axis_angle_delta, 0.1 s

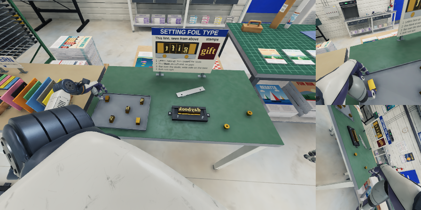R 469 -340 209, 41 -12 -91, 48 87 10, 96, tips 15 -12 123, 21 106 124, 4 106 125, -13 107 122, -28 104 102. L 322 619 55, 28 -36 -89, -79 -62 0, 30, tips 14 -16 124, 15 -78 126, 7 -44 74, -10 -40 66, -21 -39 59. Base. Head 37 54. Camera 109 44 649, 47 36 -81, 60 -80 0

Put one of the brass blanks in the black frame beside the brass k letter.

right position: 0.0 0.0 0.0; thumb: 0.0 0.0 0.0; index: 0.0 0.0 0.0
left position: 0.1 0.0 -0.4; rotation: 0.05 0.09 -0.99 0.3; thumb: 0.0 0.0 0.0; index: 0.0 -0.1 0.0; middle: 0.0 0.0 0.0; ring: 0.0 0.0 0.0; little: 0.0 0.0 0.0
head: 0.1 -0.2
